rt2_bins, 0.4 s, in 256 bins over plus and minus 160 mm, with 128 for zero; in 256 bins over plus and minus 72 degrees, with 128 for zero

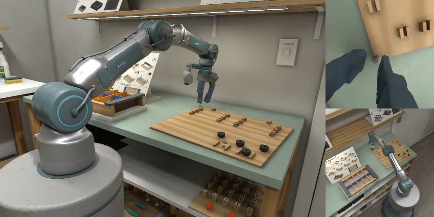R 698 -256 40, -6 8 -100, -62 78 10, 24. Base. Camera -437 -474 359, 89 34 -30, 35 -94 1

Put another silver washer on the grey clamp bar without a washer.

0 132 129 127 130 130 53 188 128 128 128
